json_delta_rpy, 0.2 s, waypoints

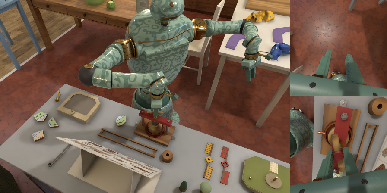R 438 -213 177, 0 -1 -100, 88 -47 0, 21. L 473 373 202, 34 8 -94, 21 -98 0, 30. Base. Camera 1016 -544 1008, -61 29 -73, 44 90 -1

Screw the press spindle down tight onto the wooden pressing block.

{"right": {"position": {"x": 0.3, "y": 0.9, "z": -1.2}, "rotation": {"roll": 0.2, "pitch": -0.4, "yaw": -26.4}, "grip": 0.14}, "left": {"position": {"x": 0.2, "y": 0.2, "z": -0.3}}}
